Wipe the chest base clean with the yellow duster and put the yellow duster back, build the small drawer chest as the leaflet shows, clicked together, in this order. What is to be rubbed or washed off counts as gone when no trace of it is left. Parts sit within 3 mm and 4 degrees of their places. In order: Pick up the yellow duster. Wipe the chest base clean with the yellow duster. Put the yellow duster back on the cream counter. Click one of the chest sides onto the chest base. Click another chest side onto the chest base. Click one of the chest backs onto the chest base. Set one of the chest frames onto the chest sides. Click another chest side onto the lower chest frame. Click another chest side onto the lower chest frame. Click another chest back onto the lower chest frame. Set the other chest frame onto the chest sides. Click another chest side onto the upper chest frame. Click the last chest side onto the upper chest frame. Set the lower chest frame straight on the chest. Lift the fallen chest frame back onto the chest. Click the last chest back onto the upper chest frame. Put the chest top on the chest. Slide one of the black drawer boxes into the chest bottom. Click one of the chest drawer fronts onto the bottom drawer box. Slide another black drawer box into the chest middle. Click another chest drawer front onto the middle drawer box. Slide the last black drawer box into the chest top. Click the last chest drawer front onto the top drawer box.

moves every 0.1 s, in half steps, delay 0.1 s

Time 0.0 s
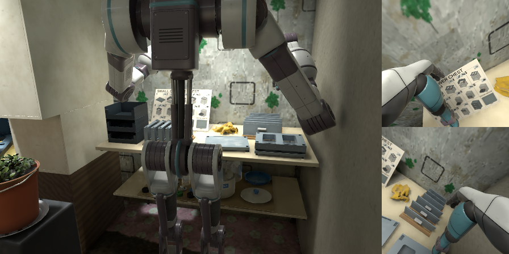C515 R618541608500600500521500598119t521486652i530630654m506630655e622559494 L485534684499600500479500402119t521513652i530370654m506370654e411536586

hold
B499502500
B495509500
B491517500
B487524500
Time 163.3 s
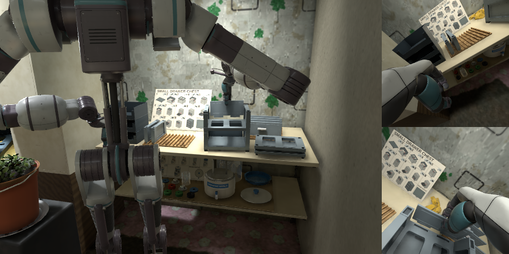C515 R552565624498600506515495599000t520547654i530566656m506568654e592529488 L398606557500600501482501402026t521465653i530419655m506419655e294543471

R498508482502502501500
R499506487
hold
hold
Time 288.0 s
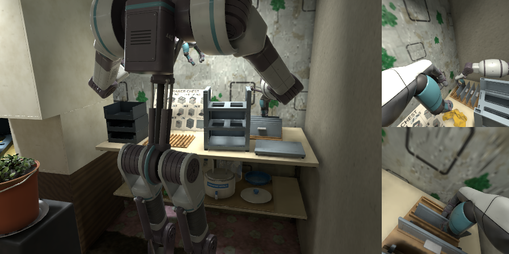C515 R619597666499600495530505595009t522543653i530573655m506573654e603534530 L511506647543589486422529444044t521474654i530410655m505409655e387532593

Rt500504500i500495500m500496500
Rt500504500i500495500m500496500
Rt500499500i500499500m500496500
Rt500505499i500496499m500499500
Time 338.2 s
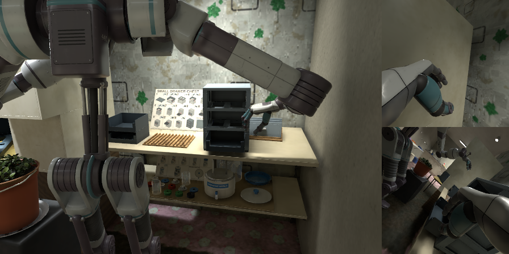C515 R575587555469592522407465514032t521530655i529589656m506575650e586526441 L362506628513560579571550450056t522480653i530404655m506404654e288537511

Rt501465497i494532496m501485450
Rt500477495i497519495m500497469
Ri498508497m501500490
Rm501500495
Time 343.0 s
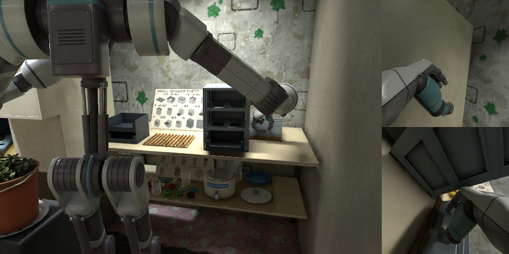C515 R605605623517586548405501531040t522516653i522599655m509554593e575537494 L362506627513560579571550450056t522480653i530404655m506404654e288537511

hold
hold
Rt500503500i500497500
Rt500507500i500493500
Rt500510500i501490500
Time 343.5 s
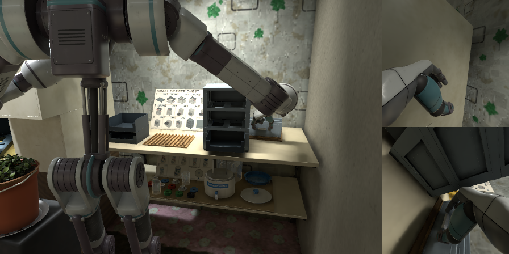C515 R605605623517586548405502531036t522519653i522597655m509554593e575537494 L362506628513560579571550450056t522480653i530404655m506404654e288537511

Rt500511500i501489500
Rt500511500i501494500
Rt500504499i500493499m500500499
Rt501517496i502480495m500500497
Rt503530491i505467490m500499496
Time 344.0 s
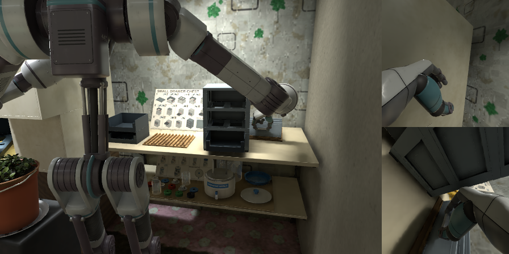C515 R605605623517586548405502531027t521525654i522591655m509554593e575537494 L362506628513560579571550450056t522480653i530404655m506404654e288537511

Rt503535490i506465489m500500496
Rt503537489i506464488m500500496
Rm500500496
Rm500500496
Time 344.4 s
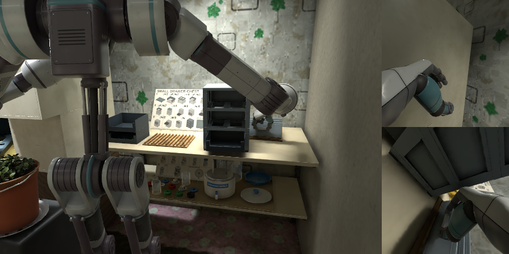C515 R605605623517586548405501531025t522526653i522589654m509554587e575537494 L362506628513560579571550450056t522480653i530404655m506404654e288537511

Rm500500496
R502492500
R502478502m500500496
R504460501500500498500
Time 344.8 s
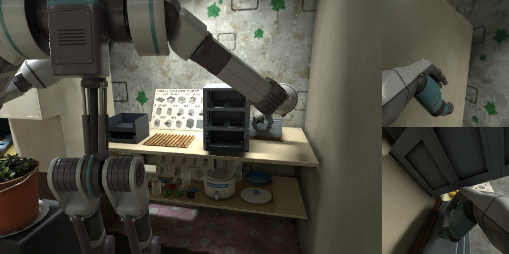C515 R605604623517586548405502531025t521526653i522589654m509554583e576537494 L362506628513560579571550450056t522480653i530404655m506404654e288537511

R509446494502502498500
R523444474505506497500m500501498
R538452450507510493500
R546464429508512489500
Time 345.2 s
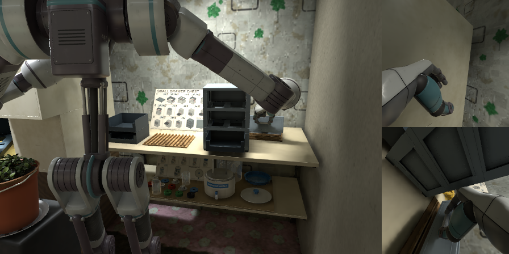C515 R609594620521585549406503534026t521526653i522589654m509555580e581533484 L362506628513560579571550450056t522480653i530404655m506404654e288537510

R545472423508512489500e519496398
R544478421510512490500e493526407
R538484409508512489500e465560406
R534484395507512487500e449572403
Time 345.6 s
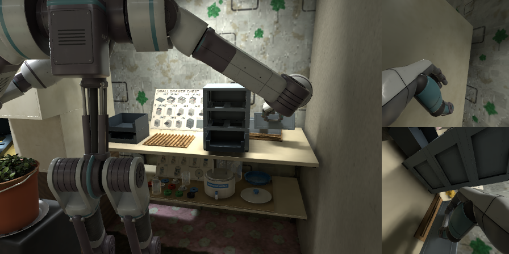C515 R619588604532580552410508543026t521526653i522589654m509555579e581537463 L362506627514560579571550450056t522480653i530404655m506404654e288537510

R517498379504510489500e454556389
R497500375502506490500e464530379
R475508375499498496500
R460514378496492499500
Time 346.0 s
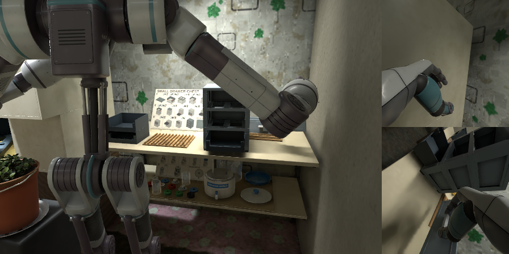C515 R621586579540575552413513548026t521526653i522589654m509555579e572545439 L362506627514560578571550450056t522480653i530404655m506404654e288538511

R453514381494488501500
R451514381493484505500
R451512381495480507500
R449512382496478509500
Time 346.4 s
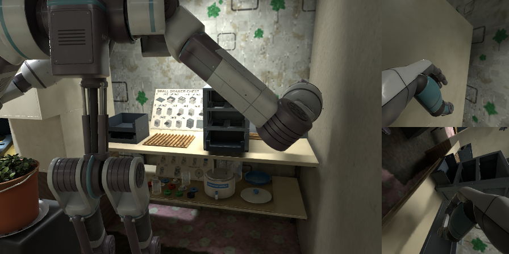C515 R611588553534578553409513539026t521526653i522589654m509555579e564546418 L362506628514560579571550450056t522480653i530404655m506404654e288538511

R439510393496478511500
R425510404496478511500
R406512429498480510500e460488431
R387514452500486508500e459488437
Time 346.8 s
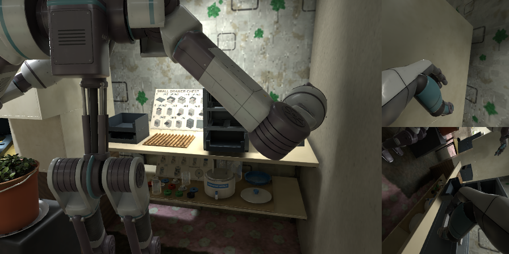C515 R596590532521580556404508525026t521526653i522589654m509555579e554544402 L362506627513560579571550450056t522480653i530404655m506404654e288537511

R376514478501490506500e457498449
R372516498501492506500e453516469
R375514517503494507500e456526486
R378514534505496507500
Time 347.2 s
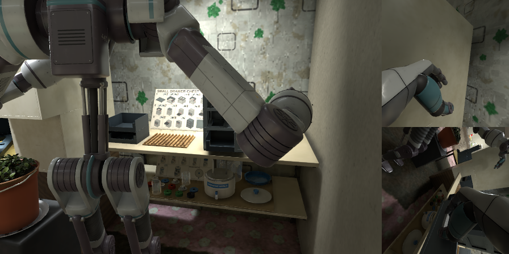C515 R570593528515580558402505519026t521526653i522589654m509555579e545546394 L362506627513560579571550450056t522480653i530404655m506404654e288538511

R386514543
R399512550503498505500
R420510546
R442510540504498503500
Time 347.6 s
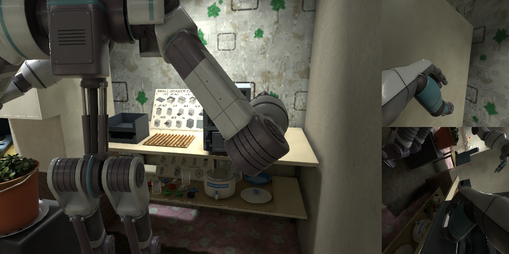C515 R548595538512579560402502518026t521526653i522589654m509555579e541552398 L362506628513560579571550450056t522480653i530404655m506404654e288538511

R464506530
R481502523502500502500
R493500513
hold
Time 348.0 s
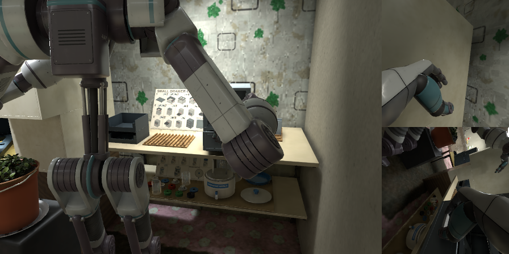C515 R541596544511579560402501518026t521526653i522589654m509555579e541555401 L362506628513560579571550450056t522480653i530404655m506404654e288538511

R500500502
hold
hold
R499498508
R498496520500502500500
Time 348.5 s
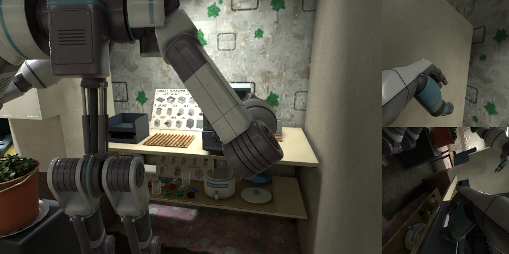C515 R541596544511579561402500518026t521526653i522589654m509555579e541555402 L362506628513560579571550450056t522480653i530404655m506404654e288538511

R502496541
R508500556e520520557
R512502567498500500500
R512500567
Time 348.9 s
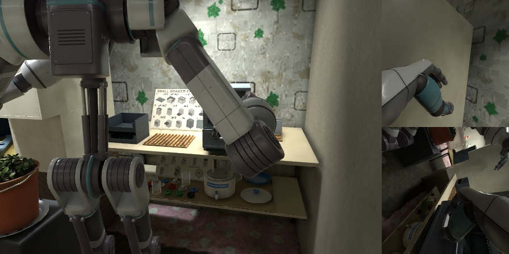C515 R541596554512579560402500518026t521526653i522589654m509555579e545558412 L362506627513560579571550450056t522480653i530404655m506404654e288537511

R510500557
R508500544
R504498531
R502498521
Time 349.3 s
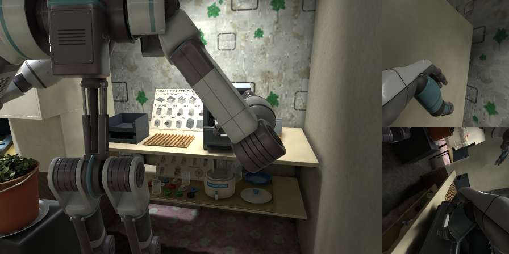C515 R544596565512580560402501518026t521526653i522589654m509555579e550560422 L362506628513560579571550450056t522480653i530404655m506404654e288537511

hold
R500500502
hold
hold
hold
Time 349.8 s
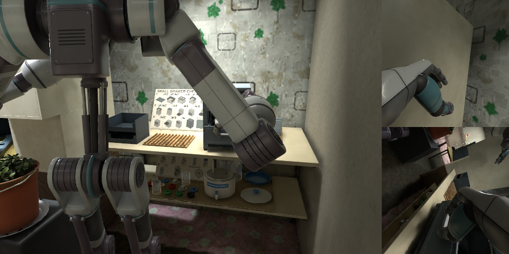C515 R544596567512579560402501518026t521526653i522589654m509555579e550560423 L362506628513560579571550450056t522480653i530404655m506404654e288537511

R502500502
R503500507
R502500511
R502498513502500500500
R502500511
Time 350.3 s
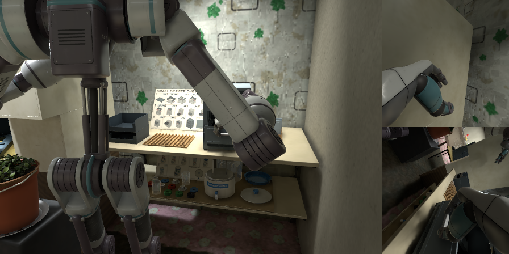C515 R544596569512579560402501518026t521526653i522589654m509555579e551561425 L362506628513560579571550450056t522480653i530404655m506404654e288537511

hold
R500504502
R500508500
R500510500e490508500
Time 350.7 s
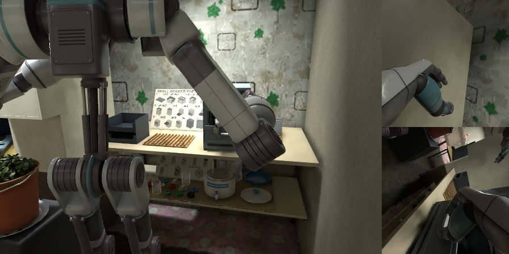C515 R544597570512579560402500518026t521526653i522589654m509555579e550561426 L362506628513560579571550450056t522480653i530404655m506404654e288537511

R498512500
R498512500
R500512500
R500512500
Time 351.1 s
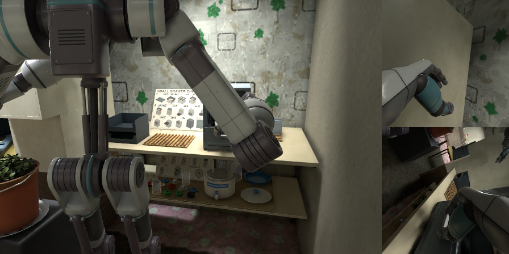C515 R544600570512579560402500518026t521526653i522589654m509555579e549562426 L362506628513560579571550450056t522480653i530404655m506404654e288537511

R500512500
R500512498t505536489
R500512498
hold
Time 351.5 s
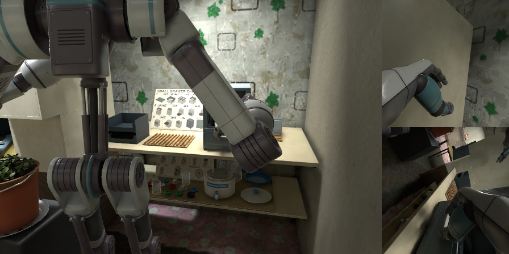C515 R544601569512579561402500519026t521526653i522589654m509555579e548562425 L362506627513560579571550450056t522480653i530404655m506404654e288537511

R502506502
R502502502
R502496502
R500496502
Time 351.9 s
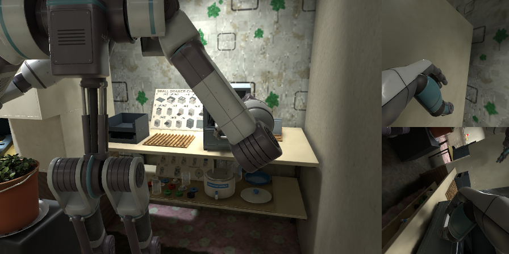C515 R544600569512579560402500518026t521526653i522589654m509555579e549562426 L362507628513561579571550450056t522480653i530404655m506404654e288538511

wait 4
Rt502524494i503476494
Rt501506499i501494499
Rt500499500i500501500
hold
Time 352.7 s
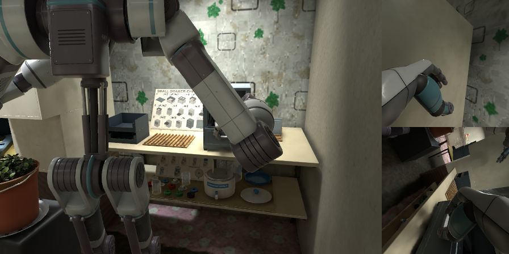C515 R544600570512579560402501518027t522525653i522590655m509555579e549562426 L362506628513560579571550450056t522480653i530404655m506404654e288537511

Rt500499500
Ri499500500
Rt500497500i499503500
Rt500493500i500508500m500499505
Rt500492500i500509500m500498509
Rt500496500i500504500m500498509
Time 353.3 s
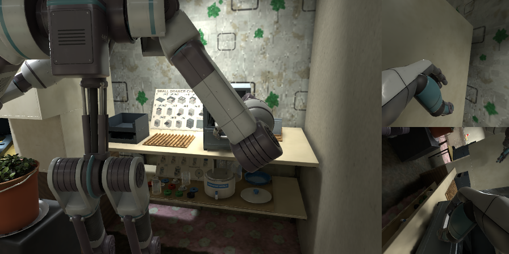C515 R544600569512579560402500518036t522519653i521597655m509555581e549562426 L362506628513560579571550450056t522480653i530404655m506404654e288537511

Rm500500508
Rt500501500i500498500m500501505
Rm500501504
hold
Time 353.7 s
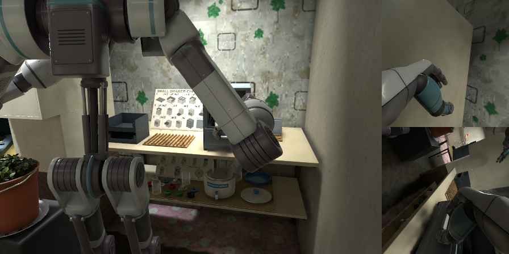C515 R544600569512579560402500518039t522517653i521599655m509554591e549562426 L362506628513560579571550450056t522480653i530404655m506404654e288537511

R500498500
hold
R501496496
R498486487
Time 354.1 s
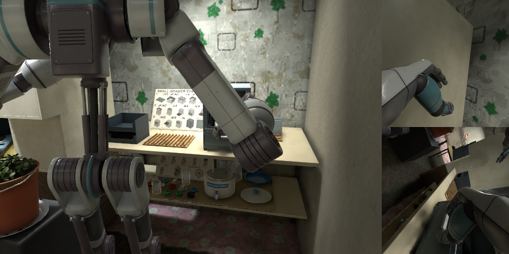C515 R544600569512579560402500518039t522517653i521598655m509554593e549562425 L362506628513560579571550450056t522480653i530404655m506404654e288537511

R493474474
R478462457
R469460447
R468470453
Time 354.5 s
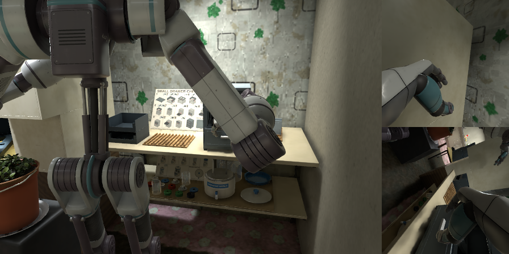C515 R540593561512579560402500518039t522517653i522598655m509554593e548559417 L362506628513560579571550450056t522480653i530404655m506404654e288537511

R475484469
R486494487e488502488
hold
hold
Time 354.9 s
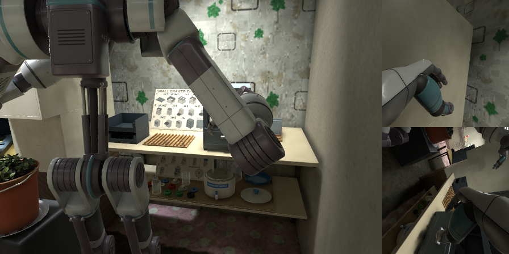C515 R537590557512579561402500518039t522517653i522598655m509554593e546559413 L362506628513560579571550450056t522480653i530404655m506404654e288537511

hold
Ri500501500
Rt499496501i501507501m499500508
Rt499486501i503517501m498510533
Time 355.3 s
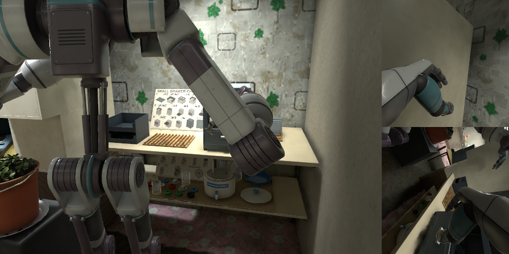C515 R537590557512579560402500518040t522516654i522600655m508554594e546559414 L362506627513560579571550450056t522480653i530404655m506404654e288537511

Rt500477500i506522500m497543555
Rt500474498i507520499m498571551
Ri505513499m499565528
Ri503509498m501534506
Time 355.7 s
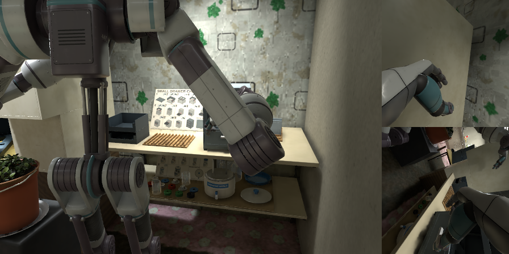C515 R537591557512579560402500518111t521489653i529626655m506617655e546559414 L362506628513560579571550450056t522480653i530404655m506404654e288537511

Rm500514499
hold
Rm500504500
hold
